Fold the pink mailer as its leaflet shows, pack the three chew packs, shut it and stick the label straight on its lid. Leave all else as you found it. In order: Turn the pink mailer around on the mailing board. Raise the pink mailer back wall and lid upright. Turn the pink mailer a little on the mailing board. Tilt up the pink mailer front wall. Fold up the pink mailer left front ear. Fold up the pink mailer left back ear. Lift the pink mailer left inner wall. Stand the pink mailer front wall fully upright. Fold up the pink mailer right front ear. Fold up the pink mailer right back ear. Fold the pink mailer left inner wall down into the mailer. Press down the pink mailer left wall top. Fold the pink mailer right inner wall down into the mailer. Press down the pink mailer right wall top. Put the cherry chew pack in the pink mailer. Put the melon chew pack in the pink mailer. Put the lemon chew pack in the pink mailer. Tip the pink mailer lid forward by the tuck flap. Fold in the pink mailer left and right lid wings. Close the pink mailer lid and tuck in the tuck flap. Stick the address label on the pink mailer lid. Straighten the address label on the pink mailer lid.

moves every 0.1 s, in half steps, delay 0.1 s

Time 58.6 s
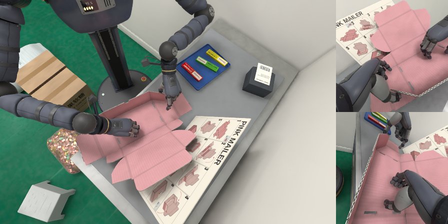C570 R463688292500600499598500519051t515516624i521582625m504581625r488583621l473585609e364638306 L503677321480596481457509590048t513496623i515411624m506456574r490460566l478461559e548645419

L456504451e467528441
L446508460e462530448
L442516471
L442524482t502500500
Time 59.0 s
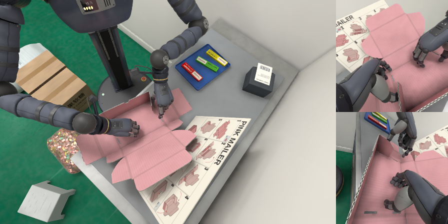C570 R463688292500600499598500519051t515516624i521582625m504581625r488583621l473585609e364638306 L493679313481596481457509590047t512495623i515411624m506456574r490460566l478461559e540651408

L443528499
L457522512
L510498505t502501500
L568474493
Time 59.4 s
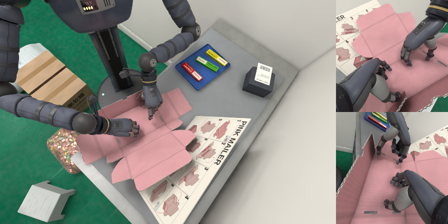C570 R463688292501600499598500519051t515516624i521582625m504581625r488583621l473585609e364638306 L486682314481596480456509590046t514495623i515411624m506456574r490460566l478461559e535655407

L602468495t500501500e566450530
L610478510t500501500e568444547
L611484520t501500500e561442560
L606490524e553442563
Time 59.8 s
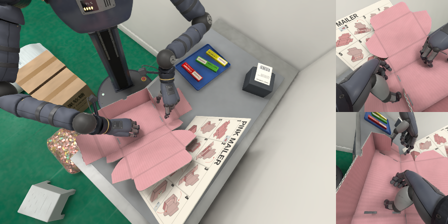C570 R463688292500600499598500519051t515516624i521582625m504581625r488583621l473585609e364638306 L508676316481596480456510590047t514496623i515411624m506456574r490460566l478461559e549643416

L594500507501504501500e540448545
L580512482501508501500
L564522452500514500500
L542528436500518500500
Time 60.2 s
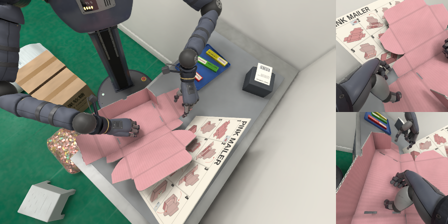C570 R463688292500600499598500519051t515516624i521582625m504581625r488583621l473585609e364638306 L526678313479596482462509592047t515495623i515411624m506456574r490460566l478461559e555635420

L499520453500518500500
L460508485500518497500
L449498521499514499500
L456494544499510499500
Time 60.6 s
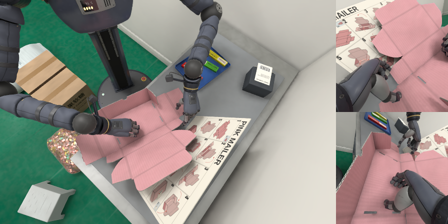C570 R463688292500600500598500520051t515516624i521582625m504581625r488583621l473585609e364638306 L521680309477596484474510596047t515495623i514409624m506456574r490460566l478461559e554636416

L460496546497514497500i501501500
L461498534498522494500i501502500
L458500519495530491500i502502500
L457500506494534490500
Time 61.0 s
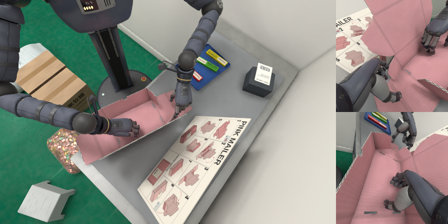C570 R463688292500600499598500519051t515515624i521581625m504581625r488583621l473585609e364638306 L513679318479597484489513598047t515495623i514411624m506456574r490460566l478461559e555634422

L458502492494534490500i502501500
L459504480494534490500
L464508471494534490500
L470510463494534490500
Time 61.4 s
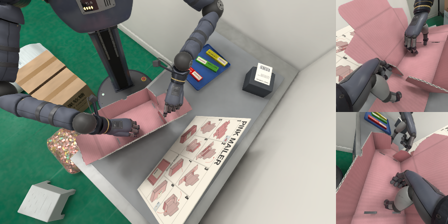C570 R463688292500600499598500519051t515515624i521581625m504581625r488583621l473585609e364638306 L505680315483597484515519597046t515495623i516412624m506456574r490460566l478461559e555634417

L474516456494532490500i500499500e500490446
L480522451495532491500e498490443
L492528448496524493500e492496446
L501528456496518496500i500498500
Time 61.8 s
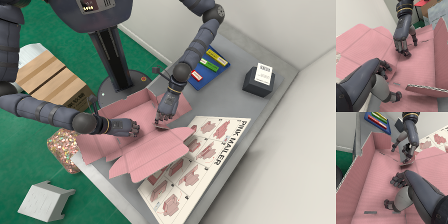C570 R463688292500600499598500519051t515516624i521582625m504581625r488583621l473585609e364638306 L501684306486598483537521591046t515495623i516412624m506456574r490460566l478461559e554633405

L518500503499516496500
L536470553500516494500i499498500
L562464576502518493500
L579476574502518493500
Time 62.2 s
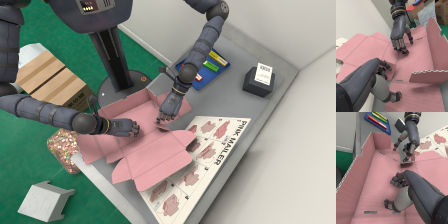C570 R463688292500600499598500520051t515516624i521582625m504581625r488583621l473585609e364638306 L508680313488598484549519585047t515495623i515410624m506456574r490460566l478461559e560625411

L585486572503518495500
L578492570503518495500t500499498i500504495
L557502549500514494500t500493492i501512483
L535510525499510493500t500489484i501511484
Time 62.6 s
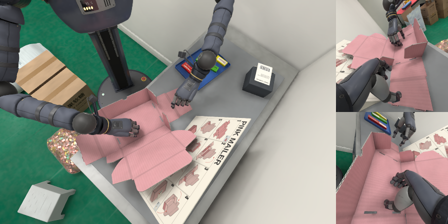C570 R463688293500600499598500519051t515515624i521582625m504581625r488583621l473585609e364638306 L524678328491599486559517579041t516493621i515417618m506456574r490460566l478461559e564616426

L521518508498506491500t501489492i501502500
L516520500496502490500t500489496i501507500m500500498r500499498l501500498
L513520499496502490500t500499497i500500498m500500501r500500501l501500500
L513520499496502493500t500495498i501509493m500500499r500500499l500500499
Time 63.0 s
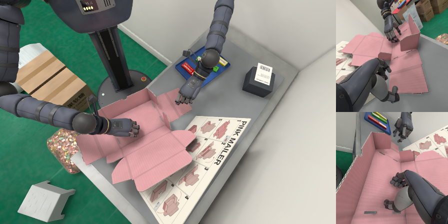C570 R463688292500600499598500519051t515516624i521582625m504581625r488583621l473585609e364638306 L528682329497599483563515577024t516480611i516426611m506456573r490460565l479461558e564616427

L513520499496502493500t501488497i502512494m500500497r500500497l500500498
L513520499495502491500t500503498i500498499m500500501r500500501l500500501
L513518499496504490500m500500502r500500502
L511518501498502491500r500500502l500500502
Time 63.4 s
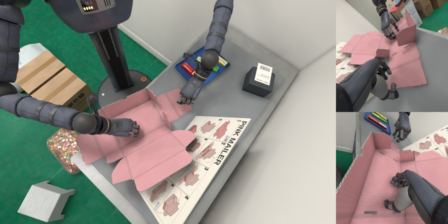C570 R463688292500600499598500519051t515516624i521582625m504581625r488583621l473585609e364638306 L531686330503598480565513575023t516480608i517426608m506457574r490460566l479461559e564616428

L507512499t500504499
L503506497499500499500
hold
hold
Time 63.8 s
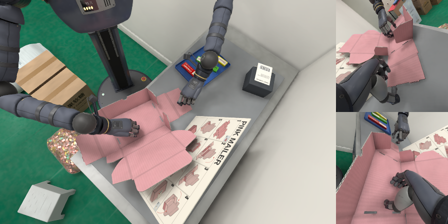C570 R463688292500600499598500519051t515516624i521582625m504581625r488583621l473585609e364638306 L532687330505598479566513574029t516484607i516423608m506456575r490460566l478461560e564617428

L499512496
L499524496
L499530496
L499528496
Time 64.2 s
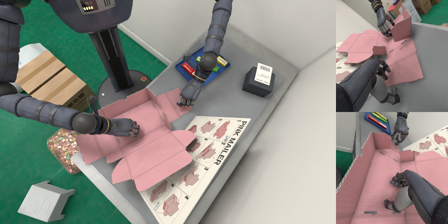C570 R463688292500600499598500519051t515516624i521582625m504581625r488583621l473585609e364638306 L532691329505598479566513574029t516484607i516423608m506456575r490460566l478461560e563619428

L499518496
hold
hold
L489506491
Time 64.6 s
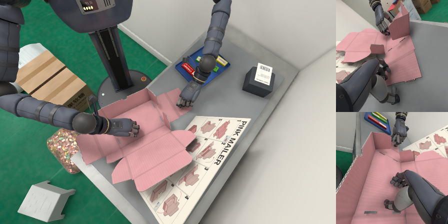C570 R463688292500600499598500519051t515516624i521582625m504581625r488583621l473585609e364638306 L532693329505598479566512574029t516484607i516423608m506456575r490460566l478461560e563619427

L480504486
L482502489
L495500494
L500496497t501499500
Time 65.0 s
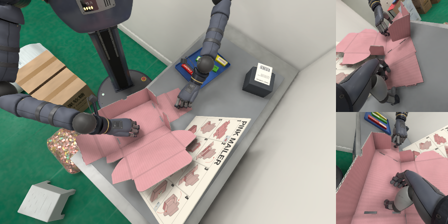C570 R463688292500600499598500519051t515515624i521581625m504581625r488583621l473585609e364638306 L530693328505598479566512574030t515485607i516423608m506456575r490460566l478461560e562620426

L503492500
L508494503
L514500504
L510508502
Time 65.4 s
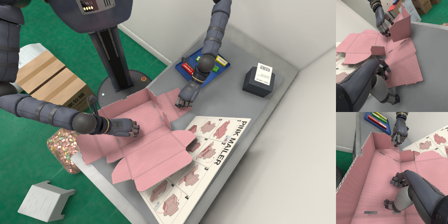C570 R463688292500600499598500519051t515516624i521582625m504581625r488583621l473585609e364638306 L531691329505598479566513574029t516484607i516423608m506456575r490460566l478461560e563619427

L501514499
L493512493
L488506489
L485506489
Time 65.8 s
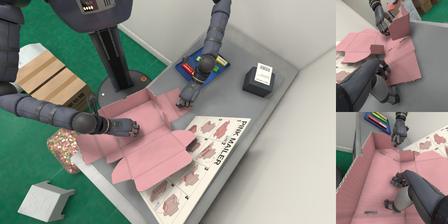C570 R463688293501600499598500519051t515516624i521582625m504581625r488583621l473585609e364638306 L531693329505598479566512574029t516484607i516423608m506456575r490460566l478461560e562620426

L486506491
L492502494
L496498496500500503500
L497488497491502511500
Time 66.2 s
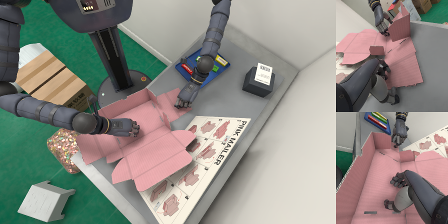C570 R463688293500600499598500519051t515515624i521581625m504581625r488583621l473585609e364638306 L529692328505598479566513574029t515484607i516423608m506456575r490460566l478461560e562620426

L499480499482500516500t502499499
L499474499480500520500
L497472497483502523500
L496472496484502525500
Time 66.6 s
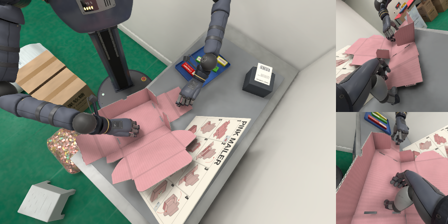C570 R463688292500600499598500519051t515515624i521581625m504581625r488583621l473585609e364638306 L529687328492594467563531571029t516484607i516423608m506456575r490460566l478461560e562621432

L493474495486502523500t501499499
L493484495490502516500e495508510
Le499502501
Lt502499499
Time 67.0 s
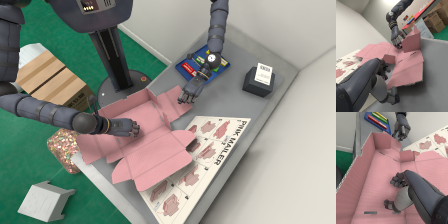C570 R463688292500600499598500519051t515515624i521581625m504581625r488583621l473585609e364638306 L529683328481590460560543568029t516484607i516423608m506456575r490460566l478461560e560623434

hold
L495498494
L486484491499504511500
L480468486496506520500
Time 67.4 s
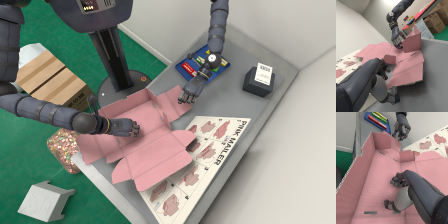C570 R463688293500600499598500519051t515515624i521581625m504581625r488583621l473585609e364638306 L528681327478589460560545567028t516483607i516423608m506456575r490460566l478461560e560623434

L471462483494508524500
L466468479494508524500
L465484478496506517500
L470502481498502507500t501499500i500501500
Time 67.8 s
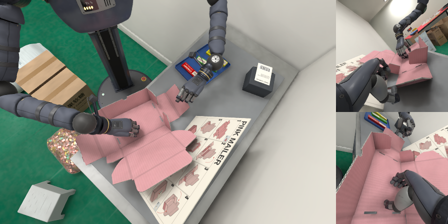C570 R463688292500600499598500519051t515515624i521581625m504581625r488583621l473585609e364638306 L522675324464583458555556562028t517482606i516423608m506456575r490460566l478461560e559627432

L480512486
L491516492501500499500t499500500i500504500
L497514497503500497500t499497500i500503499m500500499
L501508499503500497500t500494499i501505498m500500497r500500497l501500497
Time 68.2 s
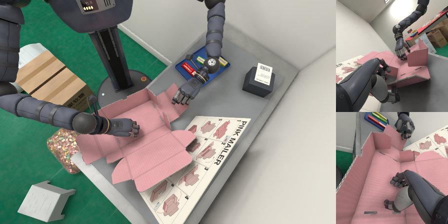C570 R463688292500600499598500519051t515515624i521581625m504581625r488583621l473585609e364638306 L519677323464583459556555562026t516482606i516426608m506456574r490460566l478461560e558629431

L503506500504500496500t501490498i501507497
L506506500504500496500t501492499m500500497r500500497
L506506500504500496500t501494499i501504499m500500497r500500497l501500497
L503506500t501497499i500501500m500500497
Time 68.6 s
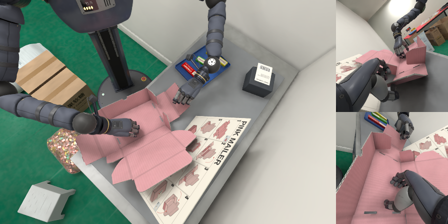C570 R463688292500600499598500519051t515515624i521581625m504581625r488583621l473585609e364638306 L521678324466586461557552564016t516476605i518433605m506456571r490460562l479461556e559628431

L503506500503500497500t501496499i500501500m500500497r500500497
L503506500504500496500t501498500i500499501m500500497r500500497l500500498
L504506502506498498500t500497499i500501500m500500497l500500498
L504506502506498498500t500499499i500499500m500500497r500499497l500500498
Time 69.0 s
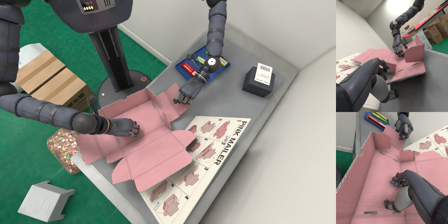C570 R463688292500600499598500520051t515515624i521581625m504581625r488583621l473585609e364638306 L522679325468587463558549565014t516474605i518433606m506456567r490460559l479461553e559627431

L504506502504500496500t500498499i500501499m500500497l500499498
L504504502504500496500t501498499m500500497
L504504502t501493499i501508499m500499498r499499499l500499499
L504504502503500497500t502491498i501508499r499499499l500499499
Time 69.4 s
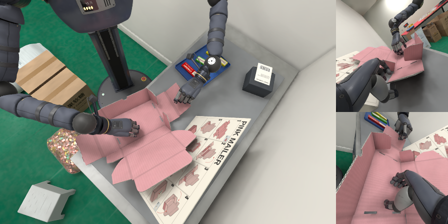C570 R463688292500600499598500520051t515515624i521581625m504581625r488583621l473585609e364638306 L522680326470589466559546567011t517471605i518435605m506456563r490459557l479460551e560625431

L504506502504500496500t501491498i501508499
L503504500504500496500t502492498i501505499r500499499l500499500
L501502499t501492498i500504500r500499499l500499500
Lt501492498i500504500
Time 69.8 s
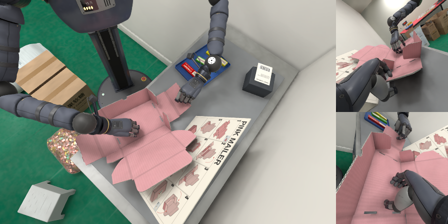C570 R463688292500600499598500520051t515515624i521581625m504581625r488583621l473585609e364638306 L523681327472590468560543568001t517465605i519444604m506455563r490458556l478458551e560624431

Lt501491497i500504500
Lt502490496i501505499
Lt502490495i501504499
Lt502489495i501505499
hold
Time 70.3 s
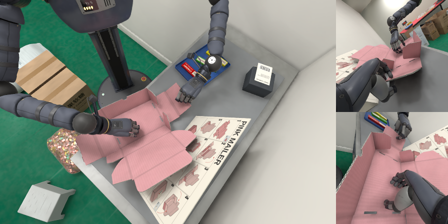C570 R463688293500600499598500519051t515515624i521581625m504581625r488583621l473585609e364638306 L524681327472590468560543567000t517464605i520447604m506454563r490457556l478458551e560624431

hold
L491490492510500494500
L482472486521500484500i500504497e522456467
L473460481525500477500e526444453
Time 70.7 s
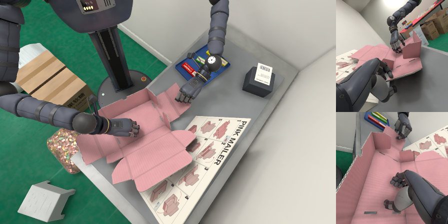C570 R463688293500600499598500519051t515515624i521581625m504581625r488583621l473585609e364638306 L523680327475593472562538569000t517464606i520447605m506454563r490457556l478458551e562620428

L467456478527500476500
L463456474527500476500i501503498
L458456470528498478500
L452460467527498479500i500502500
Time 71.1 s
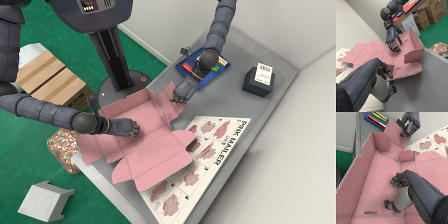C570 R463688293500600499598500519051t515515624i521581625m504581625r488583621l473585609e364638306 L517671324492599490566513574000t516465606i520448604m506454563r490457556l478458551e565612415

L448466463524498479500t503488493
L444472461521498481500
L442480458521500484500
L439488458518500487500e468486400
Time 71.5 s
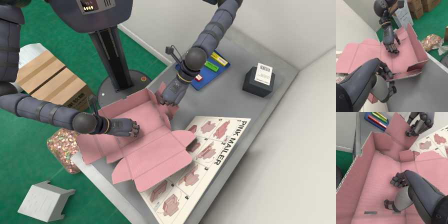C570 R463688293500600499598500519051t515515624i521581625m504581625r488583621l473585609e364638306 L507663318507600506566491574000t516465607i520449605m506454563r490457555l478458551e562610396

L439494458515498490500
L439502458513498491500t504488492
L442508458512498492500t503488493i500502499
L473506479504498499500t503487492i500501499
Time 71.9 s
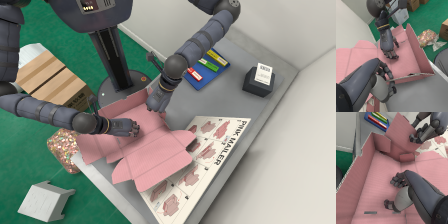C570 R463688293500600499598500519051t515515624i521581625m504581625r488583621l473585609e364638306 L495662311516597516565477572000t515467608i520450604m506455563r490456555l478458551e554609378

L511498501495498507500t504486491
L522498507
L513500502500496506500
hold
